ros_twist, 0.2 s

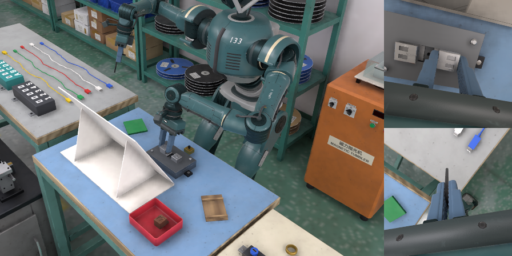R 319 -424 176, 23 -9 -97, -67 -73 -10, 5. L 471 66 55, 25 1 -97, 1 -100 -1, 30. Base. Camera 1211 961 956, -57 -59 -58, -73 69 2

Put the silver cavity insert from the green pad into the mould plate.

right_twist: {linear: {x: 0.000, y: 0.000, z: 0.000}, angular: {x: 0.00, y: 0.00, z: 0.00}}
right_gripper: {position: 0.000}
left_twist: {linear: {x: 0.000, y: -0.001, z: -0.002}, angular: {x: 0.01, y: -0.23, z: 0.00}}
left_gripper: {position: 0.000}
cmd_vel: {linear: {x: 0.000, y: 0.000}, angular: {z: 0.00}}
